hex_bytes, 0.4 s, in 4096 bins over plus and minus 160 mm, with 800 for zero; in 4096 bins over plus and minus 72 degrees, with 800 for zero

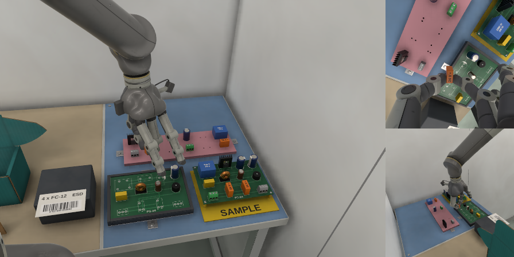R -89 529 579, 9 99 -9, 65 -13 -75, 8, tips 0 -18 176, 30 103 173, 0 13 178, -30 103 173. Base. Camera 633, 4 63 78, 100 -6 0

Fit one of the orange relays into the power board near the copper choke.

55DAC6868813876448FFF8008008008008008008008008008007F3804800800800
